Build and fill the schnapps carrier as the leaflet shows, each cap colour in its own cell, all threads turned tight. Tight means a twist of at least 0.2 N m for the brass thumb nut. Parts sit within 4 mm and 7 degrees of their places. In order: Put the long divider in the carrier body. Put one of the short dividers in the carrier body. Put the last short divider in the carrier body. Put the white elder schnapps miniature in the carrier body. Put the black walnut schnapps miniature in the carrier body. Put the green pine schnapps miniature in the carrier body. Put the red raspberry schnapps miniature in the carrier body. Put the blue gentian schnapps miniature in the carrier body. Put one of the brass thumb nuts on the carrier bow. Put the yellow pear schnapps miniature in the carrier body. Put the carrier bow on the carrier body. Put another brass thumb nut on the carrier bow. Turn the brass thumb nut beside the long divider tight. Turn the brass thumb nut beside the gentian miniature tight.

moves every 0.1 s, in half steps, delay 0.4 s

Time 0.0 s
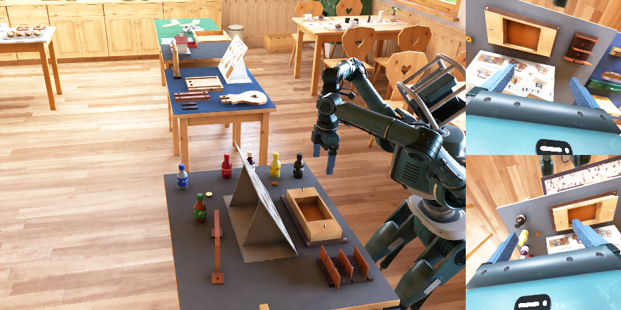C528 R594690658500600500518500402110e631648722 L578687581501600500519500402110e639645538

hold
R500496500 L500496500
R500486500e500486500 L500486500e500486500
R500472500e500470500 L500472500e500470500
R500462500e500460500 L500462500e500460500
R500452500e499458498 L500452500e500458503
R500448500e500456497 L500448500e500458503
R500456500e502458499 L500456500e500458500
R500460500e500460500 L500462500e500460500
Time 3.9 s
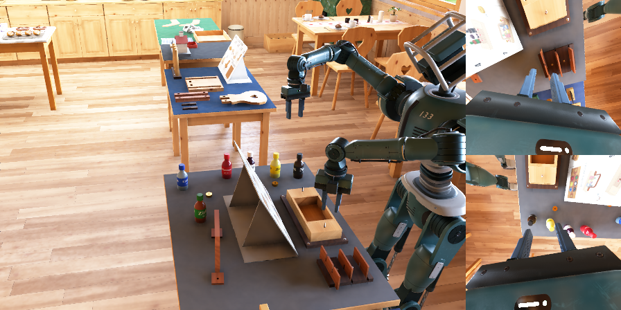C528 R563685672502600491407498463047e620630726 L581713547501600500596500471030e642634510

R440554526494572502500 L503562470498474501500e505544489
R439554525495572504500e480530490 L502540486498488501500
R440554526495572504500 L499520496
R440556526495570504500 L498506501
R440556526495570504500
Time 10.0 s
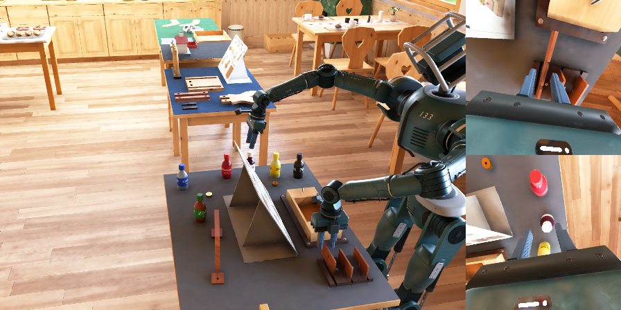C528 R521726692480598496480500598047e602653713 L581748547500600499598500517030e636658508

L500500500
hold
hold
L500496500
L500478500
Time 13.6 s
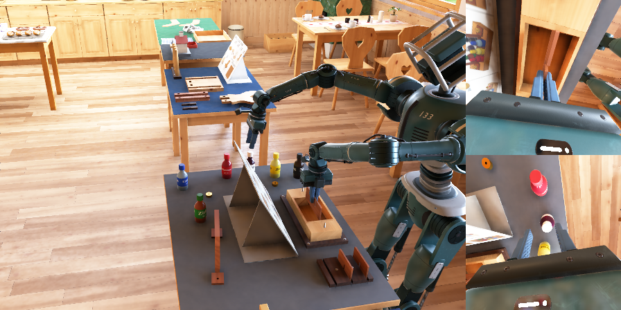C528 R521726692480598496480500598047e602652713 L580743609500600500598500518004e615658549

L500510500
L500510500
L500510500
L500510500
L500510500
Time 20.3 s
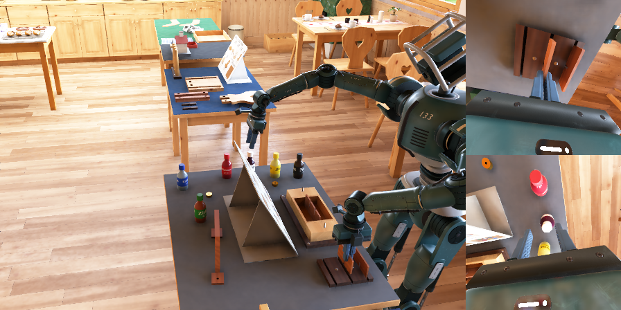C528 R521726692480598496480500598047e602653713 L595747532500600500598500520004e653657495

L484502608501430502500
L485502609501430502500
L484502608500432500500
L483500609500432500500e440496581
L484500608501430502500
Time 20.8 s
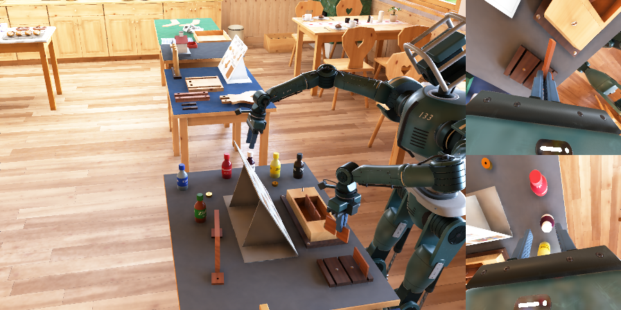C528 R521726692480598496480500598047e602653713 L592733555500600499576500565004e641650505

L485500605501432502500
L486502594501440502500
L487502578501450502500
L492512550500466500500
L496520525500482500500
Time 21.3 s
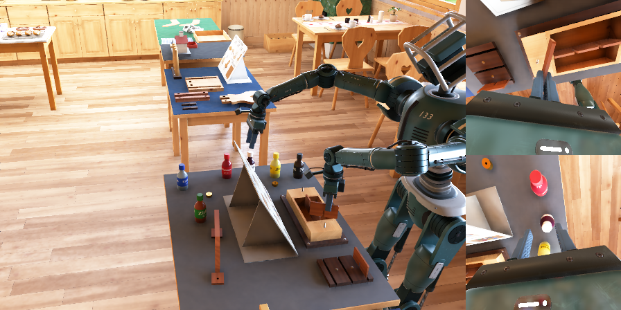C528 R521726692480598496480500598047e602652713 L588733582501600499527500596004e624650526

L499514508
hold
L500500500
hold
hold
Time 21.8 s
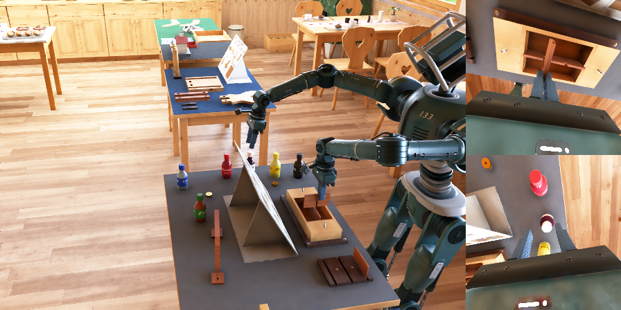C528 R521726692480598496480500598047e602652713 L585736603500600500481500598004e617653541

L499504496
L498508494
L498510494
L500510497
L502510499
L500510500
L500510500
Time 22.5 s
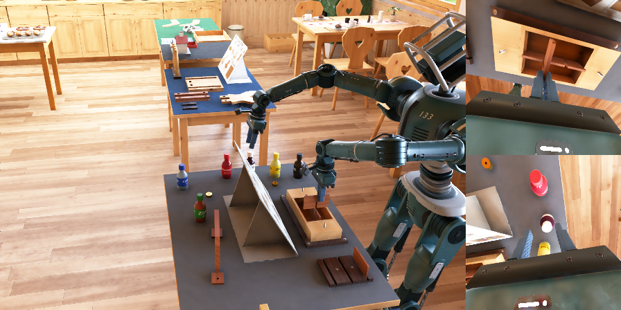C528 R521726692480598496480500598047e602652713 L585737603500600500481500598004e617653541

L500510500
L500512500
L500512500
L500510500
L500510500
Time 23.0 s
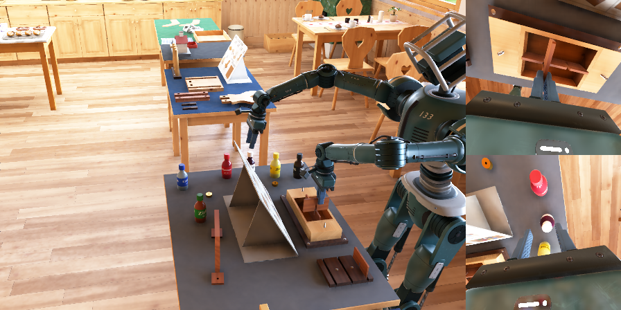C528 R521726692480598496480500598047e602652713 L585740603500600500481500598004e617655541

L500510500
L500510500
L500510500
L500512500
L500512500
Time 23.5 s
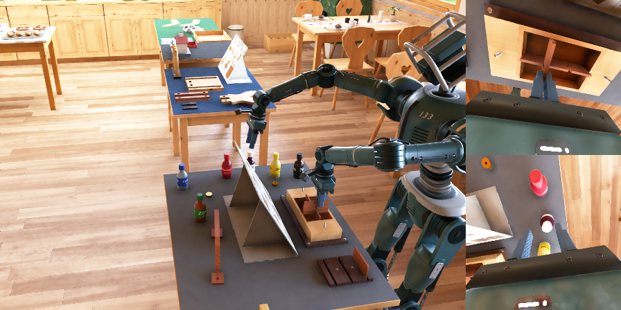C528 R521726692480598496480500598047e602652713 L585743603500600500481500598004e617657541

L500510500
L500510500
L500510500
L500510500
L500512500
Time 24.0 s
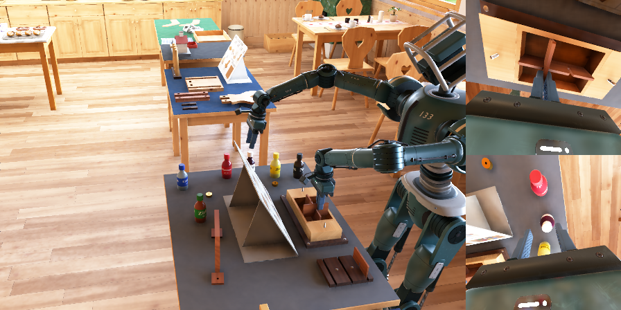C528 R521726692480598496480500598047e602652713 L585746603500600500481500598004e617659542

L500512500
L500510500
L500510500
L500510500
L500510500
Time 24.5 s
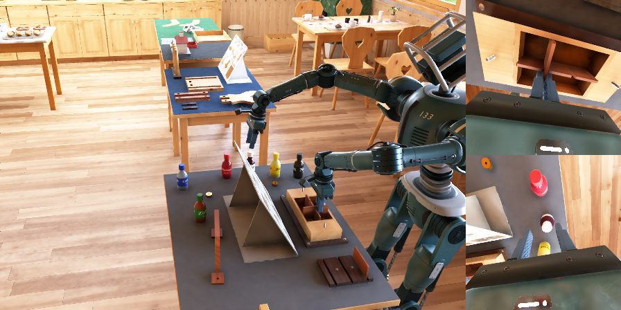C528 R521726692480598496480500598047e602652713 L585749603500600500481500598004e617661542

L500512500
L500500500
hold
hold
hold
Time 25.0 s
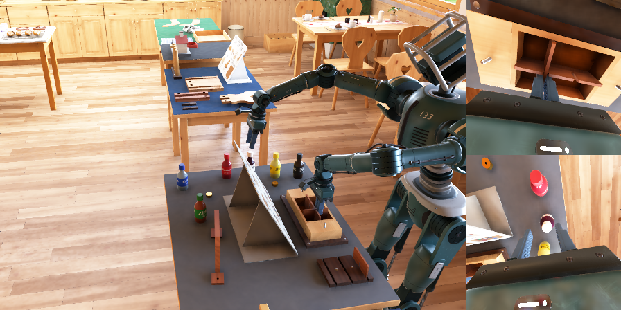C528 R521726692480598496480500598047e602652713 L585752603500600500481500598004e616662543

hold
hold
L500500500500500500518
hold
hold
hold
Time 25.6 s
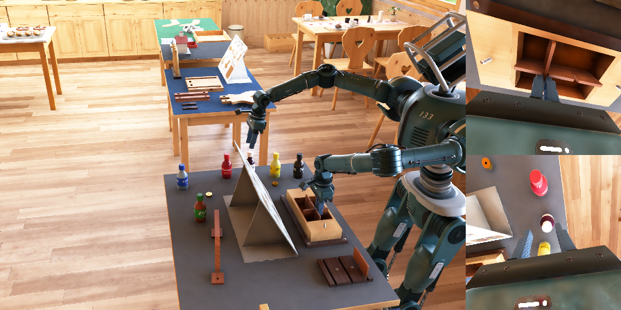C528 R521726692480598496480500598047e602652713 L585752603500600500481500598004e616662543

L500498500
L500480497500504500500
L503456490500506500508
L515446462500524500500
L529450427500548500500
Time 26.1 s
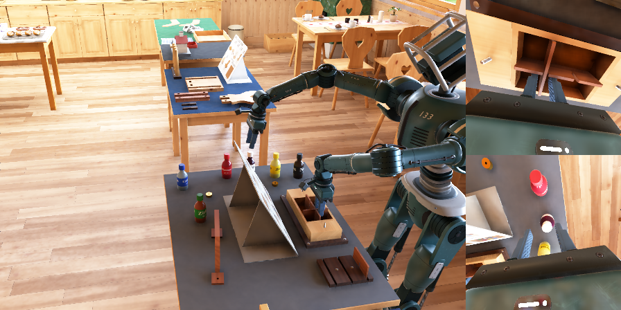C528 R521726692480598496480500598047e602652713 L585752603500600500481500598022e616662543

L536466403500562500500
L540484392499570498500
L541492389500572497500
L541492389500572497500e572484408
L543494390499574498500e576486418
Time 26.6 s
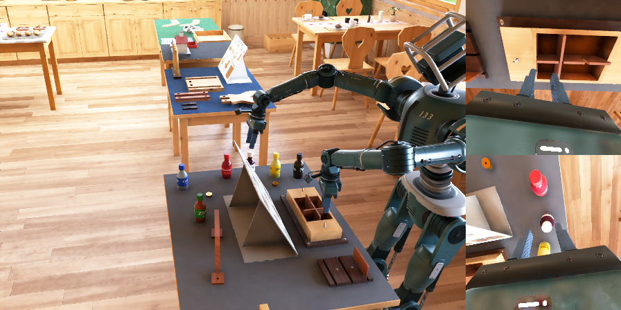C528 R521726692480598496480500598047e602652713 L588741594499600500501500600030e620655533

L542494391500574500500e582494426
L541494389500572500500e592498429
L542496391500572500500e598510434
L537508404499566498500e589526445
L531524421499554498500
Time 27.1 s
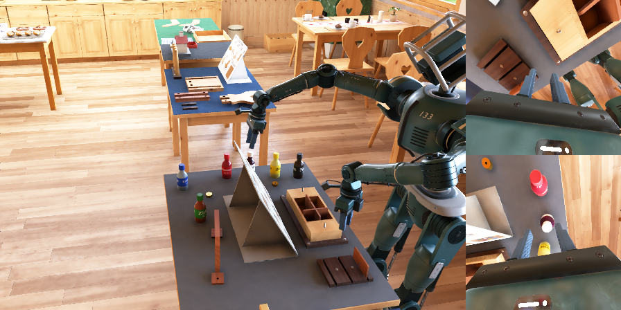C528 R521726692480598496480500598047e602652713 L601738561500600500569500573030e638651507

L517532448497534500500
L506534478497516500500
L501524494
L499510498500500500500
hold
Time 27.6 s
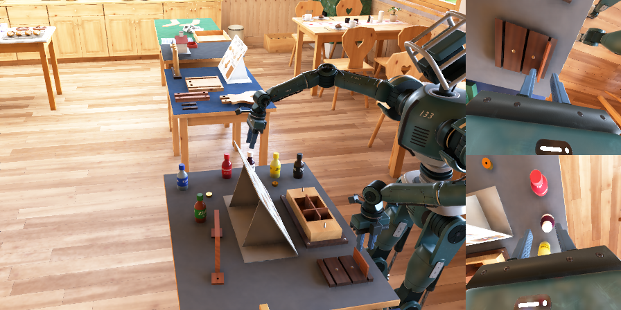C528 R521726691480598496480500598047e602652713 L610740535500600500597500523030e663655491

hold
L497512502
L492526503
L494534502e491528501
L497534500
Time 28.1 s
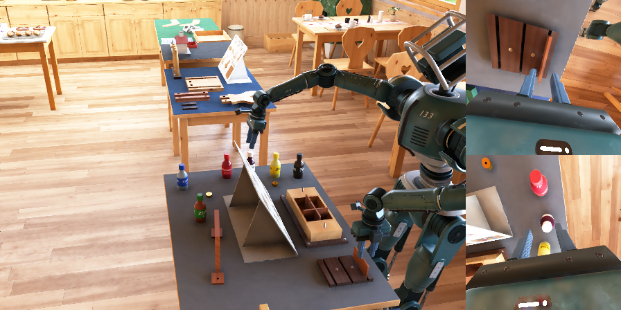C528 R521726692480598496480500598047e602652713 L610745533500600500598500519030e663657491

L500530500
L498522501500500500470
L500512500
hold
hold
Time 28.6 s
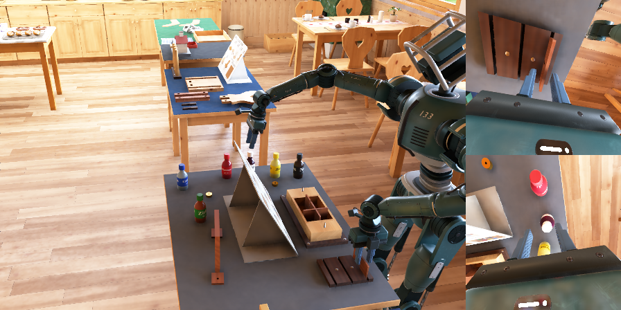C528 R521726692480598496480500598047e602652713 L609752534500600500598500519030e661661491

L500500500
hold
L500496500
L500474500
L498448504
